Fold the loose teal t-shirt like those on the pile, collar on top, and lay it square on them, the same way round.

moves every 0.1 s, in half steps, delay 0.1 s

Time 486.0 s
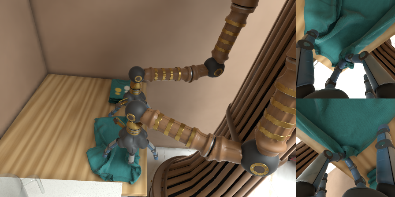C539 R505695450500600497497503600001t500488675i629500671m500509674r384500677e605617478 L507689381500600500497500600002t500512675i616500677m500490673r385500677e603616341

R494504500 L492514499
R497506500 L493514498
R497506500 L496514498
R497506500 L499514498
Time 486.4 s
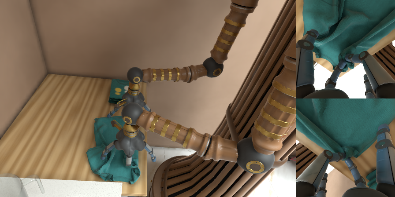C539 R504697449501600497497503600001t500488675i629500671m500509674r384500677e604617477 L505693380500600499497501600002t500512675i616500677m500490673r385500677e601616342

R497504500 L498512501
R497504500 L498510501
R497504500 L500510500
hold
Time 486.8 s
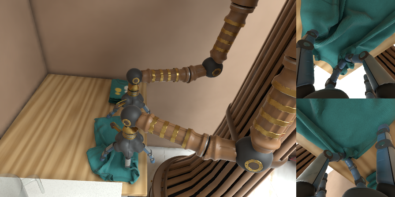C539 R503698449500600497497503600001t500488675i629500671m500509674r384500677e603617477 L504696380500600499497501600002t500512675i616500677m500490673r385500677e601616343

R501500502
hold
hold
L503500500
Rt500506497m500493496 L503502500m500508496
